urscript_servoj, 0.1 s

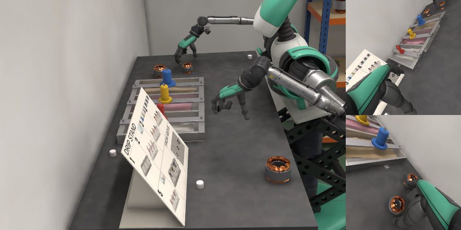R joints 108 99 -89 102 102 -59 -20, 490 -475 68, 1 -1 -100, 94 35 1, 76, tips 15 1 124, 24 92 125, 6 92 125, -10 40 66, -22 39 60. L joints 131 112 -86 132 109 -80 -10, 365 347 164, 2 0 -100, -83 56 -2, 96, tips 15 11 123, 24 -103 125, 6 -104 125, -10 -41 66, -22 -39 60. Torso joints 148. Base. Camera 539 1632 845, 2 -89 -46, -100 1 -7
servoj([1.8917, 1.7201, -1.5463, 1.7778, 1.7804, -1.0361, -0.3469]) # right
rq_move(53) # right
set_thumb([0.015, 0.001, 0.124]) # right
set_index([0.024, 0.092, 0.125]) # right
set_middle([0.006, 0.092, 0.125]) # right
set_ring([-0.010, 0.040, 0.066]) # right
set_little([-0.022, 0.039, 0.060]) # right
servoj([2.2839, 1.9607, -1.4937, 2.3068, 1.9100, -1.4005, -0.1789]) # left
rq_move(0) # left
set_thumb([0.015, 0.011, 0.123]) # left
set_index([0.024, -0.103, 0.125]) # left
set_middle([0.006, -0.104, 0.125]) # left
set_ring([-0.010, -0.041, 0.066]) # left
set_little([-0.022, -0.039, 0.060]) # left
set_torso([0.148])
set_base([0.000, 0.000, 0.0000])

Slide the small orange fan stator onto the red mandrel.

servoj([1.8782, 1.7231, -1.5651, 1.7815, 1.7788, -1.0027, -0.3541]) # right
rq_move(58) # right
set_thumb([0.015, 0.003, 0.124]) # right
set_middle([0.006, 0.093, 0.125]) # right
set_ring([-0.010, 0.040, 0.065]) # right
set_little([-0.021, 0.039, 0.060]) # right
servoj([2.3258, 2.0750, -1.5102, 2.2787, 1.9228, -1.4750, -0.2909]) # left
rq_move(1) # left
set_thumb([0.015, 0.012, 0.123]) # left
set_index([0.024, -0.105, 0.124]) # left
set_middle([0.006, -0.105, 0.125]) # left
set_little([-0.021, -0.039, 0.060]) # left
set_torso([0.146])
